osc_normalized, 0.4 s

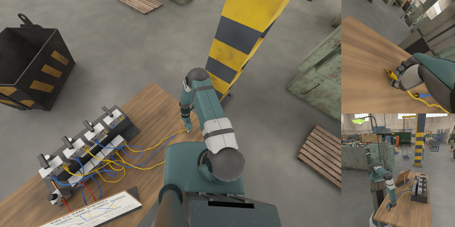R 366 64 835, -4 9 -100, -94 -35 1, 13, tips 15 33 124, 21 64 126, 4 58 126. Base. Head 3 63. Camera 2 176 1812, 45 2 -89, 5 -100 0

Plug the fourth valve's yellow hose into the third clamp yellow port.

[-0.001, 0.002, 0.002, 0.000, 0.000, 0.000, 1.00, 0.002, 0.012, -0.003, 0.001, -0.008, -0.001, -0.001, -0.017, -0.003, 0.000, 0.000, 0.000, 0.000, 0.000]
